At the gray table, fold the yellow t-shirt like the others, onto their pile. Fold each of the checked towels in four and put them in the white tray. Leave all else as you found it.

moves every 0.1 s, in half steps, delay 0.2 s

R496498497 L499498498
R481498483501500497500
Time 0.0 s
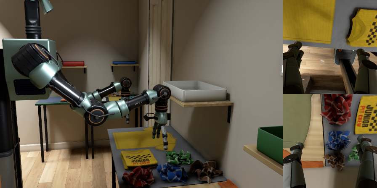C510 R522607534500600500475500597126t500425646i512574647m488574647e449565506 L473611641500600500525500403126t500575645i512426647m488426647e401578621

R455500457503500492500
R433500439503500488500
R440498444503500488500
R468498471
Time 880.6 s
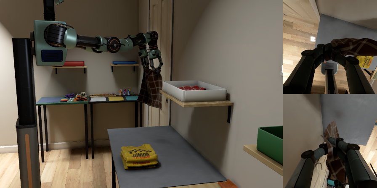C510 R526536686520597513406523476000t500498645i512504646m488504648e451493632 L509536728522597503536494407000t500501644i512498647m488497647e419495709

R496498495 L495498498509530500500
L496498497509528500500
R494498496501500497500 L495500498509526500500
R495498498 L496498500509526500500
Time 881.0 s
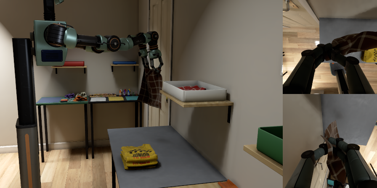C510 R527536687520597513406523476000t500498645i512504646m488504648e451491632 L509536728523597504515500401000t500501644i512498647m488497647e419496709

R495498498 L495498498507522501500
L496496497506520499500
hold
L495498498
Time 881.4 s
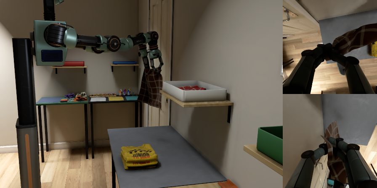C510 R527536687521597513406524476000t500498645i512504646m488504648e451491632 L510536728524597506498506400000t500500644i512497647m488496647e419496708

hold
hold
hold
hold
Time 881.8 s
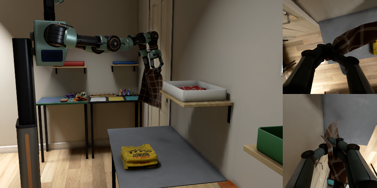C510 R527536687521597513406524476000t500498645i512504646m488504648e451491632 L510536728524597506495507400000t500501644i512497647m488496647e419497708

R493498494 L496496500
hold
L495496498500502500500
R493498494
L493498499
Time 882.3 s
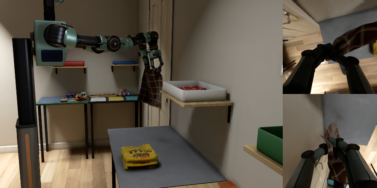C510 R527536687521597513406524476000t500498645i512504646m488504648e451491632 L510535729524597506495507400000t500501644i512497647m488496647e419496708

hold
hold
hold
hold
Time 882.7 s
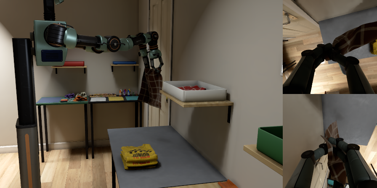C510 R527536687521597513406524476000t500498645i512504646m488504648e451492632 L510536729524597505494507400000t500501644i512497647m488496647e419496708

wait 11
L494498496500506500500
L494498496502514499500
L495498498502520499500
L495498498502524499500
L495496498502526499500
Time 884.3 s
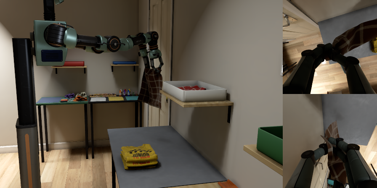C510 R527536687521597513406524476000t500498645i512504646m488504648e451491632 L510536728525597504488508401000t500501644i512498647m488496647e419497708

L494498496501526497500
L494500496501528497500
L495500498501528497500
L495498498501530497500
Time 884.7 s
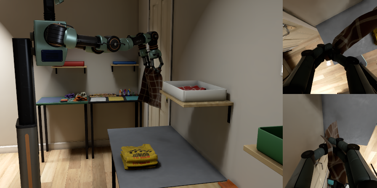C510 R527536687521597513406524476000t500498645i512504646m488504648e451491632 L510536728526597501470509405000t500501644i512498647m488496647e418497709

L495496498503530496500
L494498496503530496500
L494498496503530496500
L495498498502530495500
